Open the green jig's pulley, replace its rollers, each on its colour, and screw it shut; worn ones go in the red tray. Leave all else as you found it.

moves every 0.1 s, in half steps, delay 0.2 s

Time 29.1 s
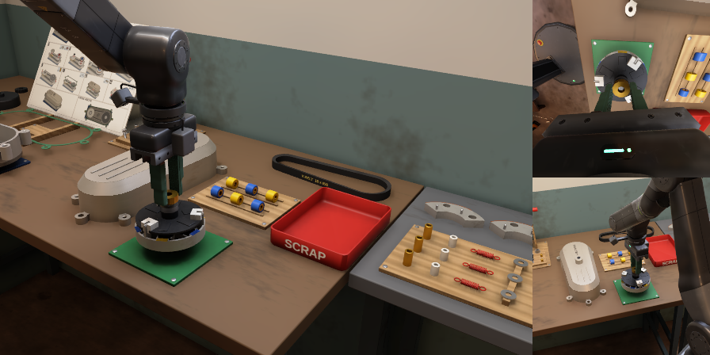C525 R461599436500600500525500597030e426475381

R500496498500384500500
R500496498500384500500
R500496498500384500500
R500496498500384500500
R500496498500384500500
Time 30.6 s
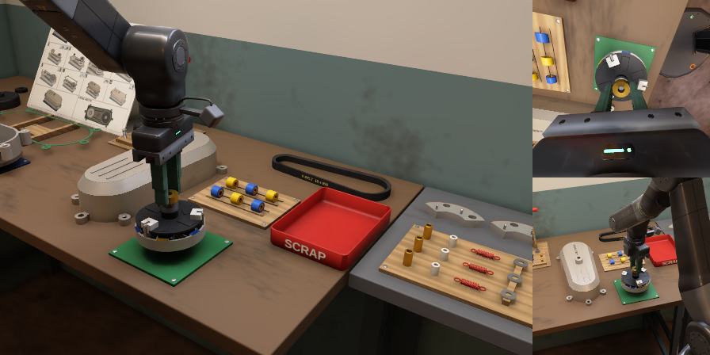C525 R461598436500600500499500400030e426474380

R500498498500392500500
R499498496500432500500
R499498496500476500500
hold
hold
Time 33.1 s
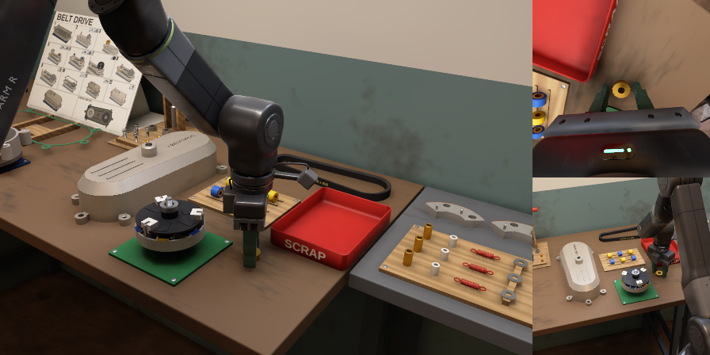C525 R495623430500600500492500400043e451491393

hold
R498474498
R498448498
R496418499500502500500
R488400500500508500500
R468396504500526500500
R446408507500546500500
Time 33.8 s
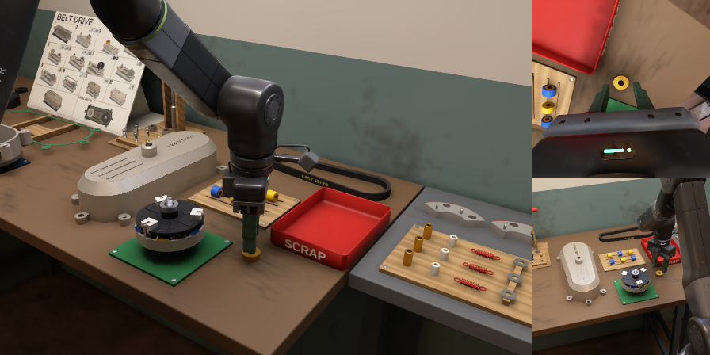C525 R495610430500600500491500400043e445483385

R421438512500568500500
R403466516500584500500
R395486517498592500500
R401498515498588500500
R425522510500568500500
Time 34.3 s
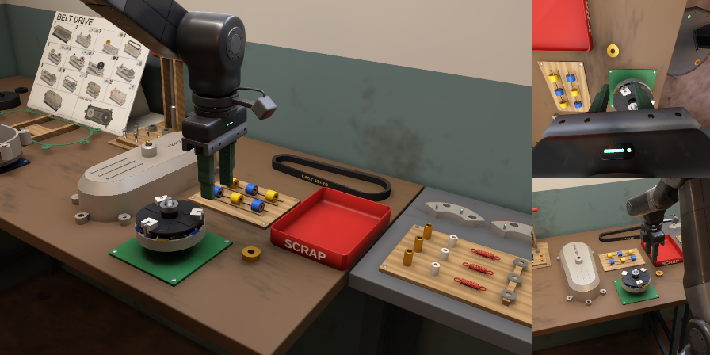C525 R476592433500600500438501421043e430474377

R452544506502544502500
R476548503500522502500
R492540499500508500460
R500522498500502500460
R500506498500500500460
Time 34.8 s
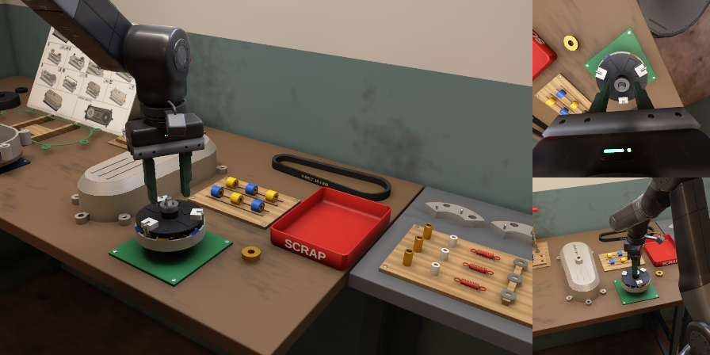C525 R461602436500600500410500457043e426476382

hold
R500498498500498500460
R500498498500498500490
R500498498502500500490
R500498498502500500490
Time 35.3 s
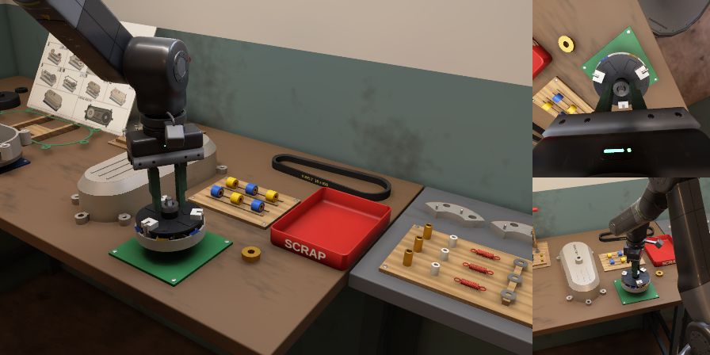C525 R461603436500600499410500457028e427476383

hold
hold
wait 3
R500476498
R503454496
R531450488
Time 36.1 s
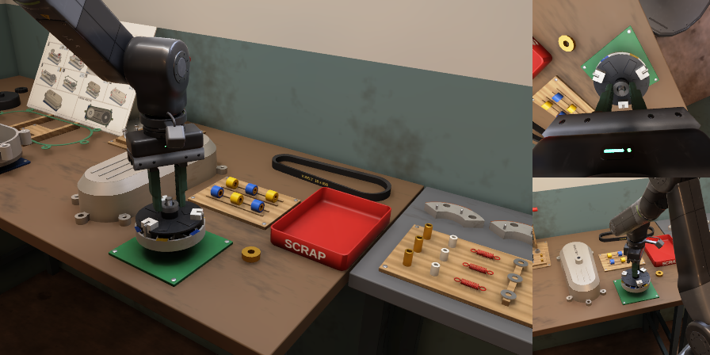C525 R461601436500600500410500457028e426475382

R566462480
R593482470
R609498466
R615506465
R615512465
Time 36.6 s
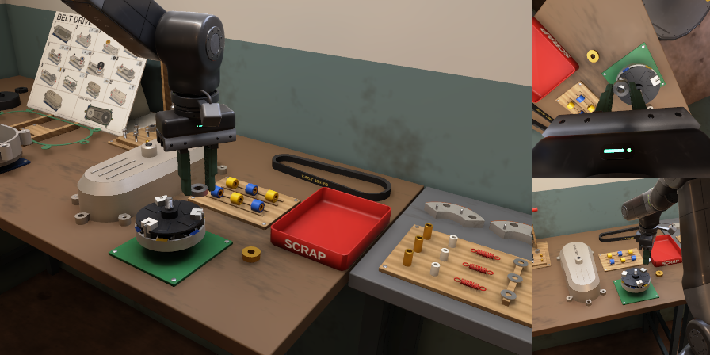C525 R483594429500600500410500457028e434474377

R608528464
R597548468
R574576477
R547596486
R521592491
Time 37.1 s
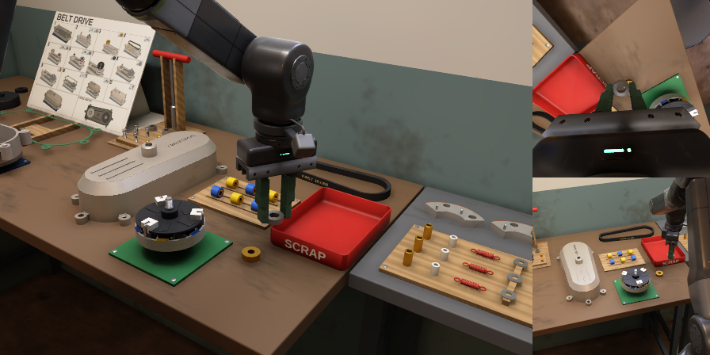C525 R508605422500600500410500457028e452484381

R503572496
R498548498
R496528499500500500516
R498512498
hold
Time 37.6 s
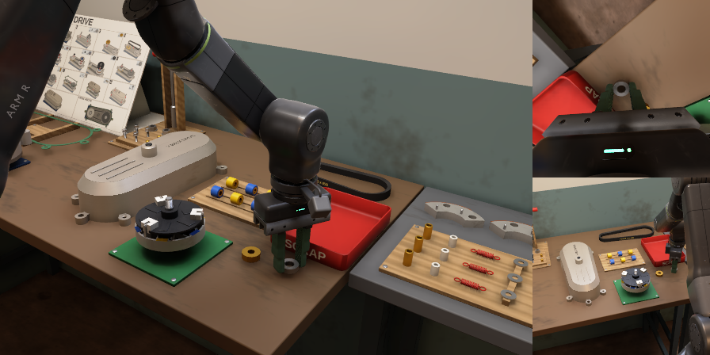C525 R511623421500600500410500457028e460493388

hold
hold
hold
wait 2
R498474498
R498448498
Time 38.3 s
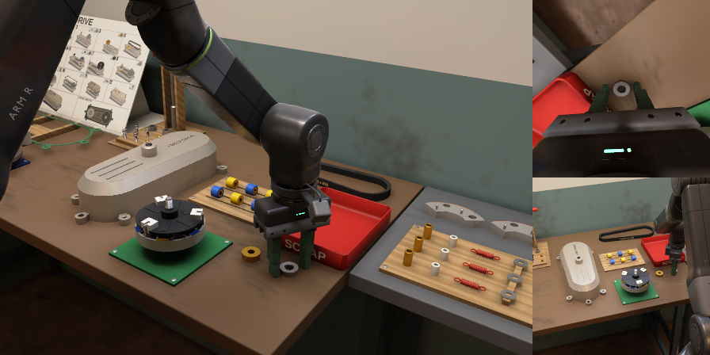C525 R511623421500600500410500457044e460493388

R494418501
R488400502
R467396508
R441408515
R416436523
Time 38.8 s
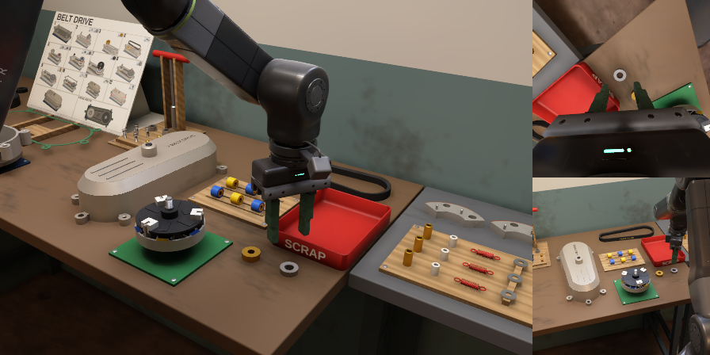C525 R506599423500600500410500457044e451482380

R399466527
R391486532
R389494532
R387498530
R391502528
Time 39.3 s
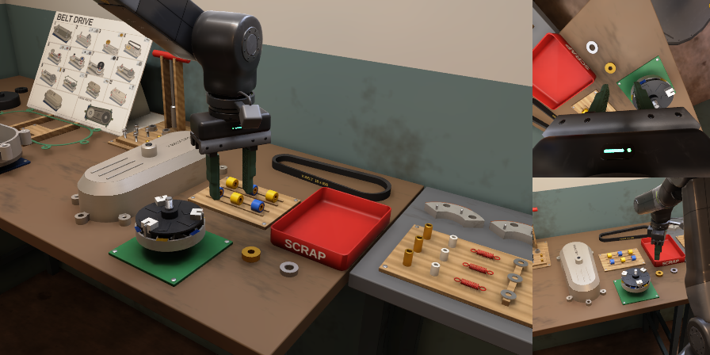C525 R481592430500600500410500457044e434474376

R412524523
R439544516
R471548508
R492540501
R500532498
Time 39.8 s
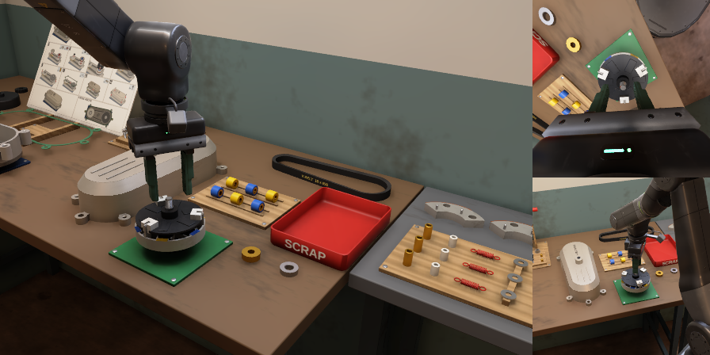C525 R461600436500600500410500457044e426475381

R500524498500500500460
R500512498500500500460
R500504498500500500460
R500500498500500500464
hold
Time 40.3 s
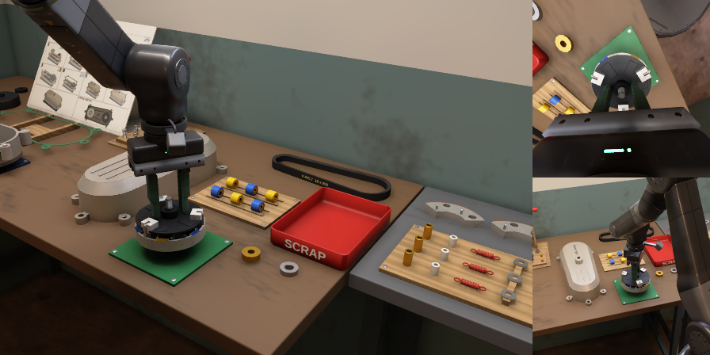C525 R461606436500600500410500457027e427477385

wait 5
R500482498
R500464498
R500448498
R503440494
R519448475
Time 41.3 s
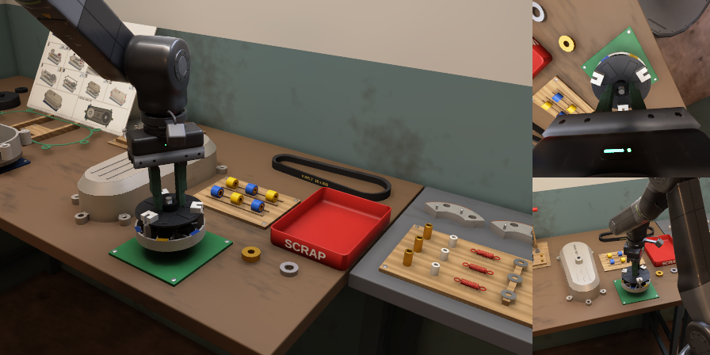C525 R461599436500600500410500457027e426475381

R541460457
R561480438
R573498424
R577508420
R575516420
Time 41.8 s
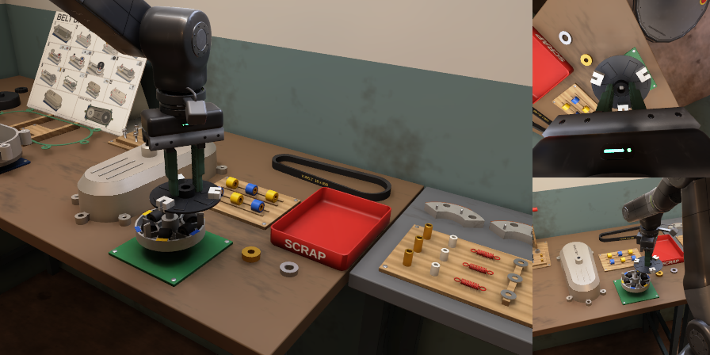C525 R474592423500600500410500457027e430471371

R569534427
R560556436
R543578454
R527592472
R510584487
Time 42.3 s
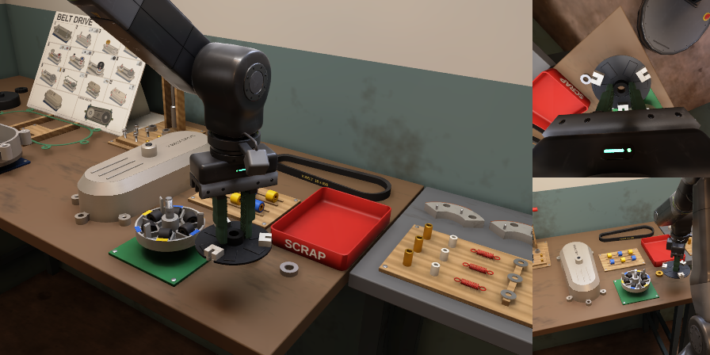C525 R491604405500600500410500457027e443474371

R501564496
R498542498
R498528498502500500517
R498512498
hold
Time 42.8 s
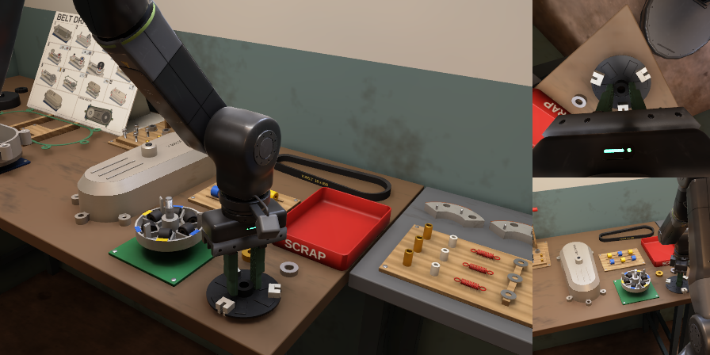C525 R493621404500600500410500457027e452483380

hold
hold
hold
R498470498
R496438501500502500479
R488410503500504500500
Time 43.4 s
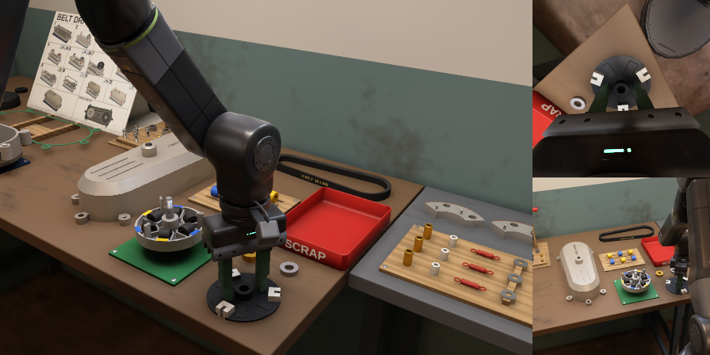C525 R493621404500600500410500457044e451481379

R479400513500510500500
R455412530500520500500
R429436547500532500500
R413464559500540500500
R408486566500542500500
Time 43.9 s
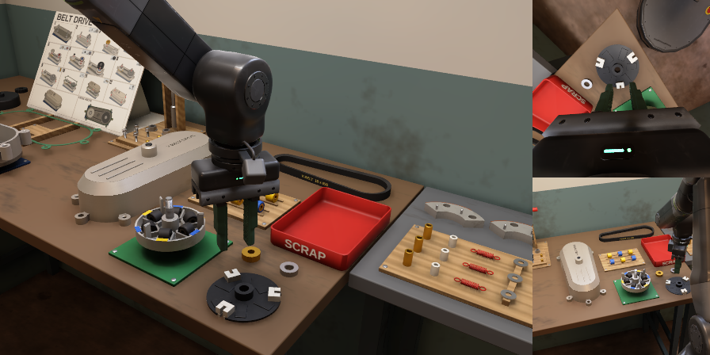C525 R486598409500600500405500467023e435471368

R408500566500542500500
R417508559500540502500
R444524537500526502500
R474536517500512502500
R492526503
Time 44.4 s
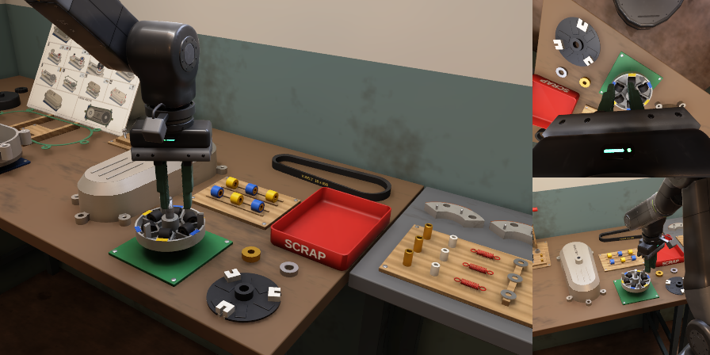C525 R463596425500600500400500504023e425471374

R498508500502500500500
R500500498
hold
hold
hold
